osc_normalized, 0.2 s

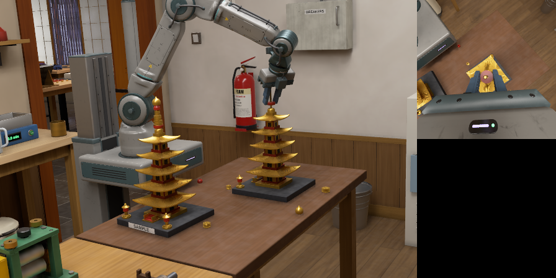R 449 240 320, -41 27 -87, 55 84 0, 28. Base. Camera 1373 -1442 631, -56 80 -22, 82 57 -6

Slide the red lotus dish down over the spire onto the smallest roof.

[-0.003, -0.001, -0.028, 0.000, 0.000, 0.000, 1.00, 0.000, 0.000, 0.000]
